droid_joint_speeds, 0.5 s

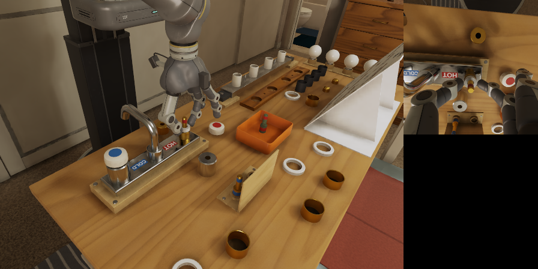R joints 66 66 67 109 -90 72 -81, 556 -146 85, 0 3 -100, -6 100 3, 28, tips 0 -27 176, 30 101 175, 0 24 178, -30 94 176. Torso joints 801. Base. Camera 956 -540 468, -53 61 -60, 73 68 4

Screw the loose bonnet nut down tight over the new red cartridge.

[0.10, -0.17, 0.15, 0.10, 0.10, 0.11, -0.30, 0.68, 0.000, -0.016, 0.000, 0.000, 0.034, -0.025, 0.000, 0.018, 0.000, 0.000, 0.054, -0.034, 0.001, 0.000, 0.000, 0.000]
